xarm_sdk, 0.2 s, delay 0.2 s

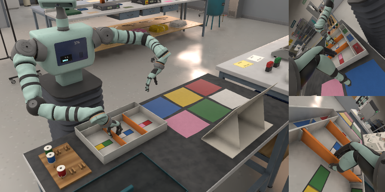R 465 -1 36, -3 -1 -100, 3 100 -1, 21, tips 13 21 104, 18 55 106, 5 55 105. L 381 337 176, 0 0 -100, -22 98 0, 81, tips 13 10 103, 18 -89 104, 3 -89 105. Base. Camera 1342 -539 856, -66 56 -50, 65 76 0
right.set_servo_cartesian([464.7, -1.3, 36.5, -179.6, -1.7, 178.0])
right.set_gripper_position(223)
right.move_thumb(13.3, 21.5, 104.3)
right.move_index(18.3, 55.3, 105.6)
right.move_middle(4.9, 55.1, 105.0)
left.set_servo_cartesian([380.9, 337.4, 175.7, -179.8, 0.1, -167.3])
left.set_gripper_position(850)
left.move_thumb(12.7, 10.3, 103.3)
left.move_index(17.8, -89.0, 104.3)
left.move_middle(3.4, -89.5, 105.3)
base.move(0.0, 0.0, 0.0)

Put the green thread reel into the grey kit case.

right.set_servo_cartesian([464.0, -1.5, 40.9, -179.6, -1.7, 178.0])
right.set_gripper_position(284)
right.move_thumb(12.7, 17.2, 104.3)
right.move_index(18.2, 61.6, 105.7)
right.move_middle(3.9, 61.5, 105.1)
left.set_servo_cartesian([380.9, 337.5, 175.6, -179.8, 0.1, -167.3])
base.move(0.0, -0.1, 0.0)
